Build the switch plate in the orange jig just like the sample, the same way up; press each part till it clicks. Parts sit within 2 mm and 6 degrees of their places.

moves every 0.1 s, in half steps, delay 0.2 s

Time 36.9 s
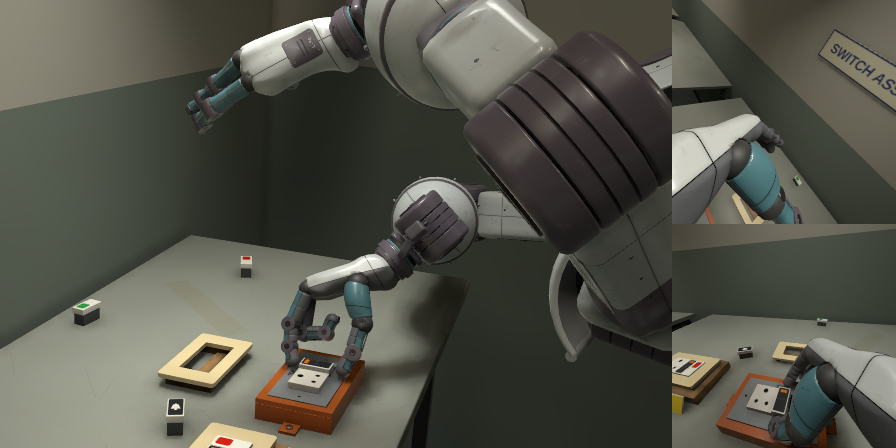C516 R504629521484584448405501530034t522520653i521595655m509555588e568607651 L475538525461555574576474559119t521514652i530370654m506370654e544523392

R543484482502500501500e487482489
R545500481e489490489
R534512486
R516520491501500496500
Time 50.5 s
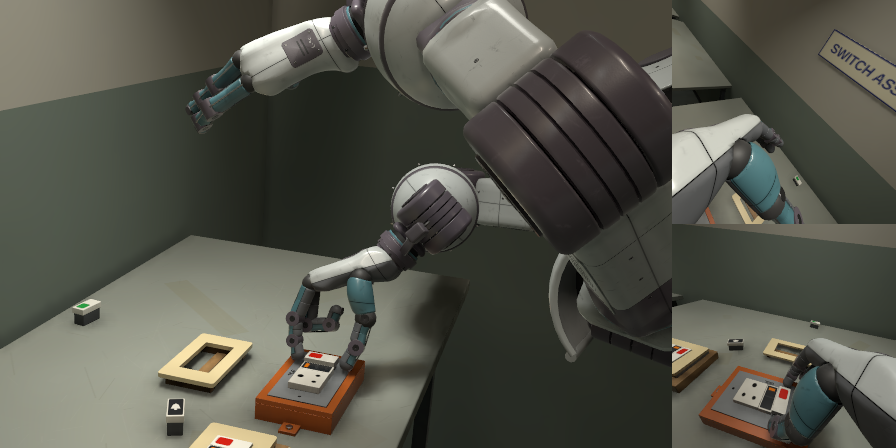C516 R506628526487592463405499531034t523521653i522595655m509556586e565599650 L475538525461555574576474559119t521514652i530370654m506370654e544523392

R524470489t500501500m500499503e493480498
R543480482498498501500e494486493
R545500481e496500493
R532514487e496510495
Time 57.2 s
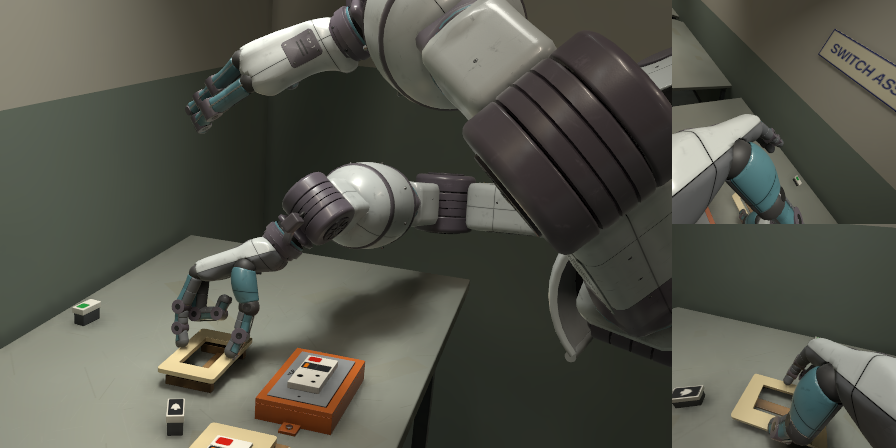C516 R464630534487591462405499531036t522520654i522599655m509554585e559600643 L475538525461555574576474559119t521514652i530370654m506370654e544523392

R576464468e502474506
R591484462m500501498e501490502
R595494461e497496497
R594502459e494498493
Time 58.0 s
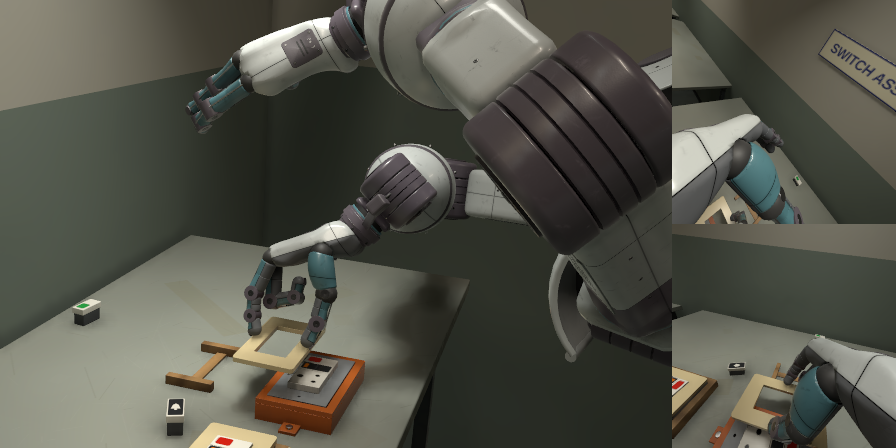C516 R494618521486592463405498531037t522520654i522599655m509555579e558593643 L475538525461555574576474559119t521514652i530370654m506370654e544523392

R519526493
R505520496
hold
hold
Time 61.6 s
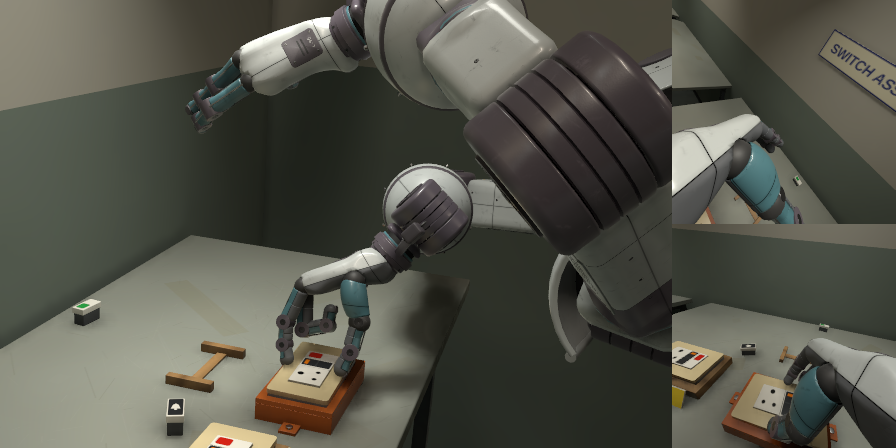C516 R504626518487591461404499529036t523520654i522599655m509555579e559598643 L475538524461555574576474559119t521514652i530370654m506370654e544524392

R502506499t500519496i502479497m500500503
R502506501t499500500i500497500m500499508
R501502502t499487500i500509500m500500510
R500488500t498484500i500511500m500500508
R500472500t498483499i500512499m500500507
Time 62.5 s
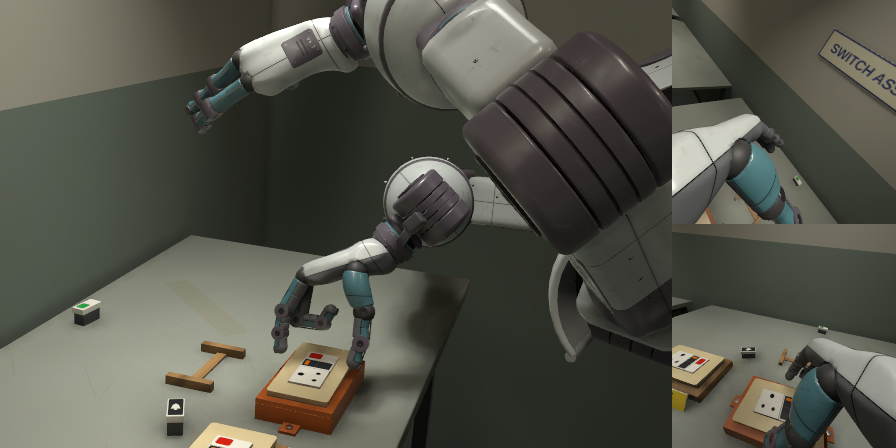C516 R504621518487591461404499529058t521504653i522611654m509554593e559596643 L475538525461555574576474559119t521514652i530370654m506370654e544523392

R549440557e541468551
R556452565e552474560
R556456567
R553460564
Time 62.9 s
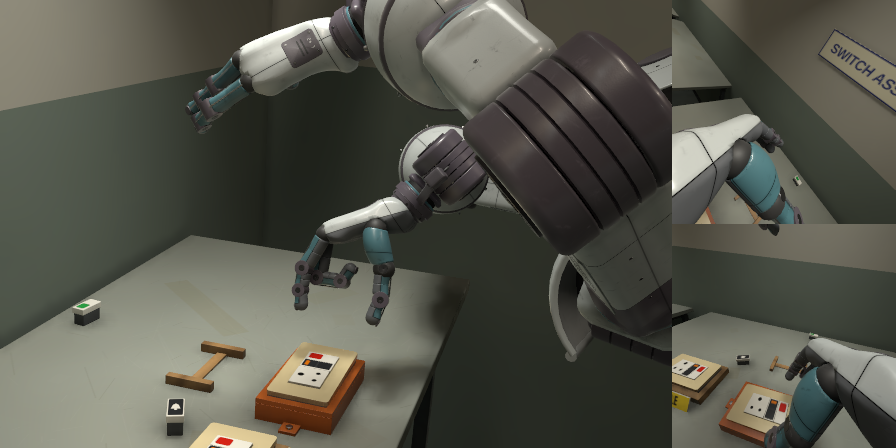C516 R511608526487591461404499529056t521506653i522610654m509554593e564588650 L475538524462555574576473559119t521514652i530370654m506370654e544523392

R546464553499500498500
R540472545
R530480533
R520484526e527486522
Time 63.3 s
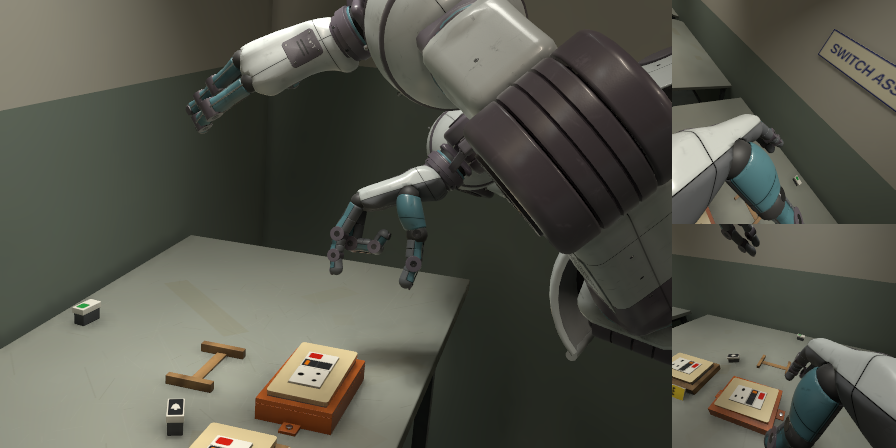C516 R521600538486591461404498529056t521506653i522610654m509554593e576584661 L475538525462555574576474559119t521514652i530370654m506370654e544523392

R510492514
hold
hold
hold
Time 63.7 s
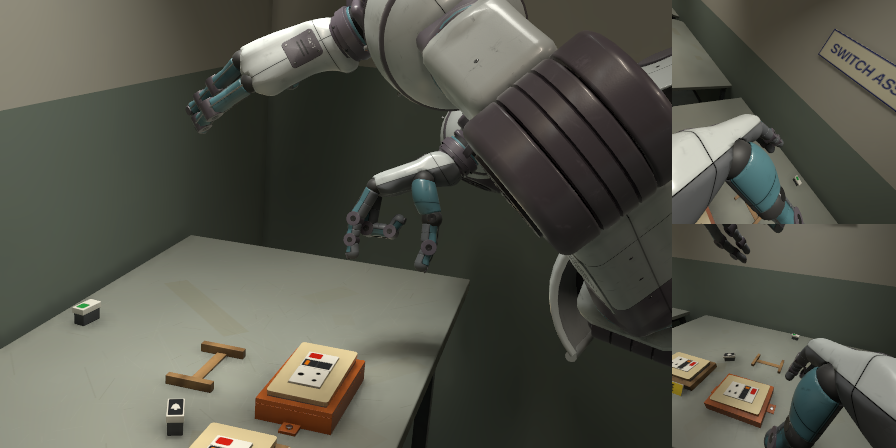C516 R527596545487591461405499530056t521506653i522610654m509554593e582582666 L475538525461555574576473559119t521514652i530370654m506370654e544524392

R500500500
hold
hold
hold
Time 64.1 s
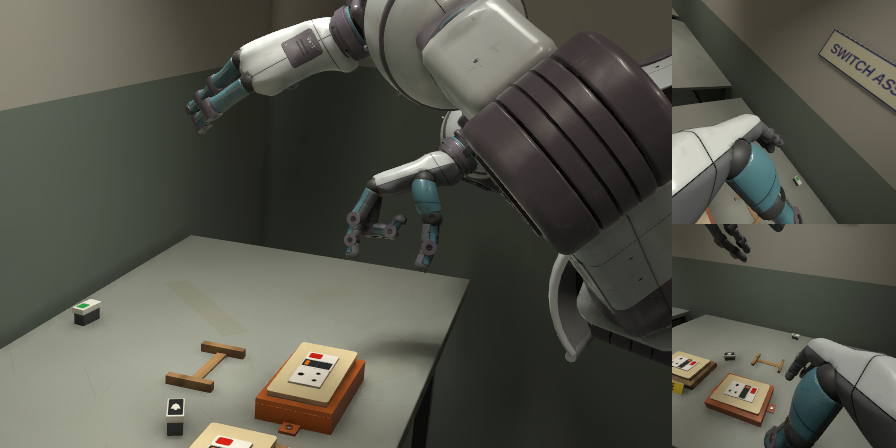C516 R527596545487591461404499529056t521506653i522610654m509554593e582582666 L475538525461555574576474559119t521514652i530370654m506370654e544523392

hold
hold
hold
hold
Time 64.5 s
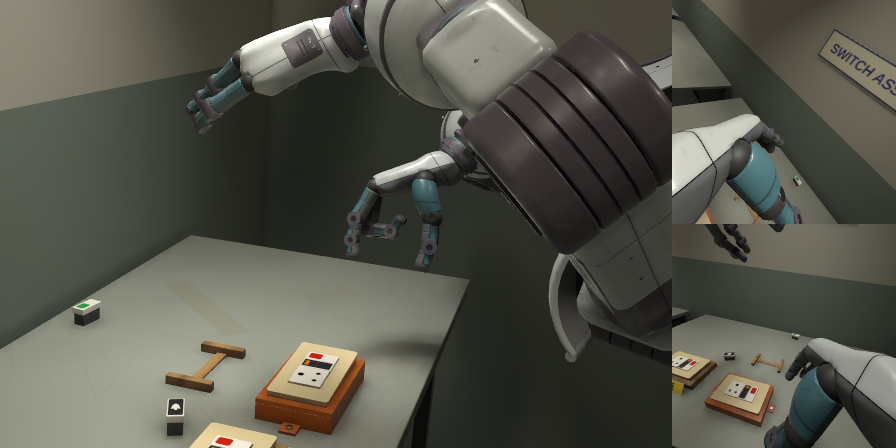C516 R527596545487591461404499529056t521506653i522610654m509554593e582582666 L475538525461555574576474559119t521514652i530370654m506370654e544523392

hold
hold
hold
hold
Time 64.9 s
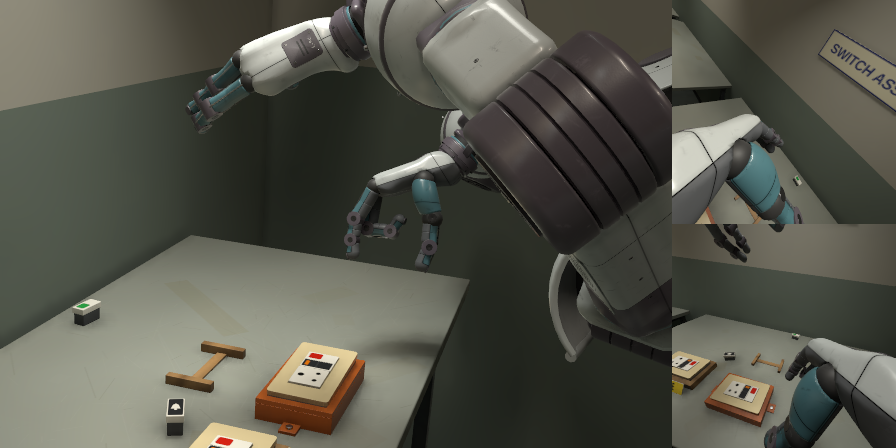C516 R527596545487591461404499529056t521506653i522610654m509554593e582582666 L475538525461555574576474559119t521514652i530370654m506370654e544523392

done
